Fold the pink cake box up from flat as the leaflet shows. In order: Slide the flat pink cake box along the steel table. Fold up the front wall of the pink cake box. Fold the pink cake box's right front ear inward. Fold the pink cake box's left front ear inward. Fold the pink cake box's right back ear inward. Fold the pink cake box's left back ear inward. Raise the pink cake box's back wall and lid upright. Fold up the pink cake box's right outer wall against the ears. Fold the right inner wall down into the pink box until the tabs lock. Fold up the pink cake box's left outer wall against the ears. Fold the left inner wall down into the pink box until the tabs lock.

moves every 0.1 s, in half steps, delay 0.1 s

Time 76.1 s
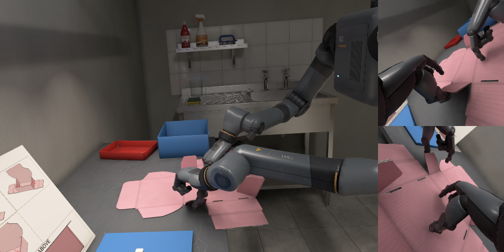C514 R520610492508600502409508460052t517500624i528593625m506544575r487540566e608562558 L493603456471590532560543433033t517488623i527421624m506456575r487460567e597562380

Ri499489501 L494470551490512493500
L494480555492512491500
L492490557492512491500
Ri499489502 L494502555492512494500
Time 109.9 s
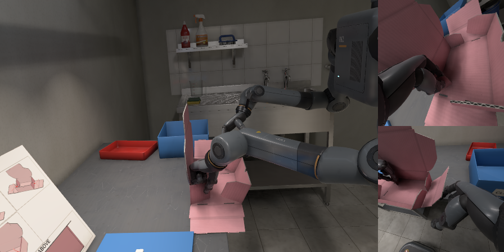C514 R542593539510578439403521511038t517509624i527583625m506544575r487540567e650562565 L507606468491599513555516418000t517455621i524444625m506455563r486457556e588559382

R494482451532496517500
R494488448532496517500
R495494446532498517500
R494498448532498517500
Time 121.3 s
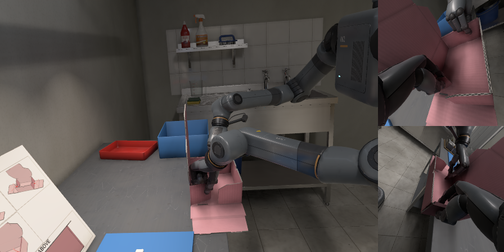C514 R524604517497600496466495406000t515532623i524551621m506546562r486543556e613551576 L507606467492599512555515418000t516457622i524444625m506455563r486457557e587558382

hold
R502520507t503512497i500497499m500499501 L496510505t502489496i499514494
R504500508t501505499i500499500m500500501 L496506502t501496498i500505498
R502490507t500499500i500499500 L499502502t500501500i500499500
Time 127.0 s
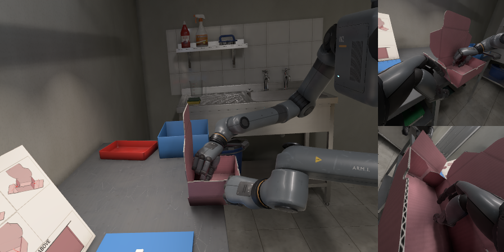C514 R507608492467592479451464421015t517524624i525569625m506544575r487540566e612563560 L530595437515570569589521459023t517480623i526427625m506456575r487459566e627556365

L492478547483522522500
Rt502476500 L494484548485520524500
L493488550486520525500
L493492550488520526500
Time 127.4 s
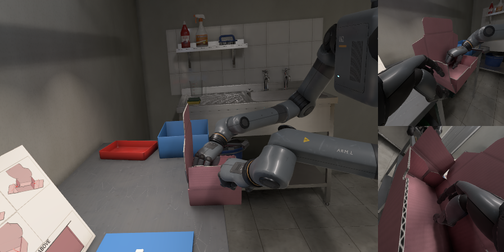C514 R507608492467592479451464421015t517524624i525569625m506544575r487540566e612563560 L529591446512581558576530443022t517480623i526428625m506456575r487459566e620555364

L491498546489520524500
L491500538491518526500
L489506534490518527500i500498501
L486512535490518527500
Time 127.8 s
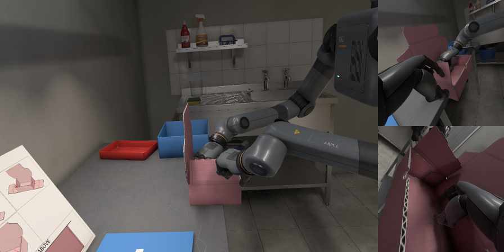C514 R507608492467592479451464421015t517524623i525569625m506544575r487540566e612563560 L528590454503587550560538430021t517480623i526430624m506456575r487459566e614556366

L482522537488516526500i501495501
Rt503477501 L480532537480514523500i501493501
L480534533475512514500i501493501
L482530524469508504500i501494501
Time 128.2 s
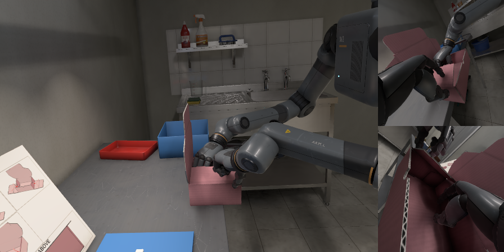C514 R507608492467592479451464421015t517524623i525569625m506544575r487540566e612563560 L525595461492592540543539419022t517480623i526428625m506456575r487459566e608558370

L485524516467506498500
L487520510468504493500
Rt503477501 L488516509466504492500i500500499
L490514510464504491500i500501499
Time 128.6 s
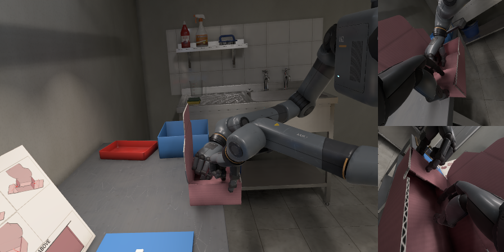C514 R507608492467592479451464421015t517524623i525569625m506544575r487540566e612563560 L522600463496598517539518410025t517480623i526423626m506456575r487459566e599558374

L490512510464506491500i500502499
L491514508464506491500t500498500i500501500
L492514507466508492500t500492499i499508499m500500498r500500499
L492514504465510494500t501485498i499514498m500500497r500500497
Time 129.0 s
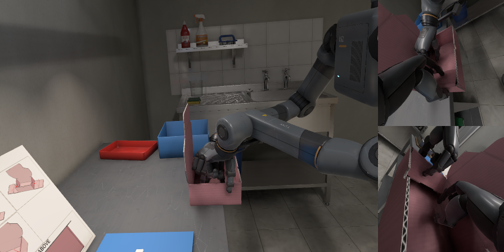C514 R507609492467592479451464421015t517525623i525569625m506544575r487540566e612563560 L521602464502600491536491407024t517480623i526424625m506456575r487459566e587557379

L492514504466510495500t500492499i499508499
L492514504466512495500m500500497r500500497
L493510502475510496500t500493498i499505499m500500497r500500497
L496506502488504499500t501494499i500503500m500500497
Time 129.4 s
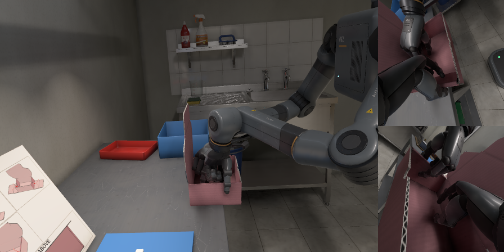C514 R507609492467592479451464421015t517525623i525569625m506544575r487540566e612563560 L520604464504594467527467410015t517475623i525432624m506456571r487459563e576553387

Lt500496499i500501500m500500497r500500497
Lt500498500i500499500m500500497r500499498
Lt499499500i500498500m500500499r500499499
Rt503477502 L496504502498506499500t500492498i499506499m500500501r500500501
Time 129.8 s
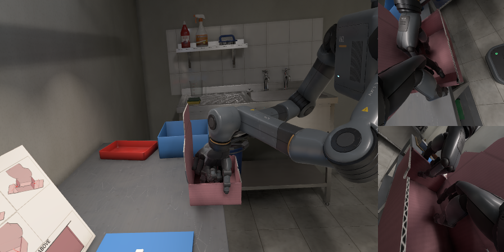C514 R507609492467592479451464421015t517525623i525569625m506544575r487540566e612563560 L520604463504593464526464410014t517474623i525432624m506456567r487459560e575553388

L496506499497518500500t501487497i499511498m500500501
L497506498497520500500t501485496i499513497
L496504499497512500500t501485497i499512497
Lt501485496i499514496
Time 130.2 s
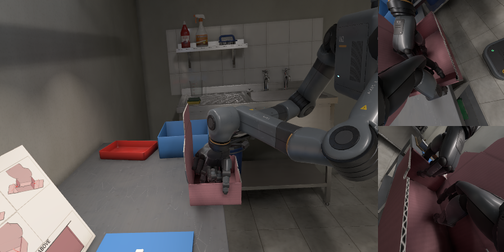C514 R507608492467592479451464421015t517525623i525569625m506544575r487540566e612563560 L520604463499593463517463409010t517471622i525433624m506456568r487459561e574552388

Lt501484496i499515496m500500499
L496504499500498500500t501483495i499517495r500499499
Rt503476501 Lt501482494i499518494
Lt501481494i498519493
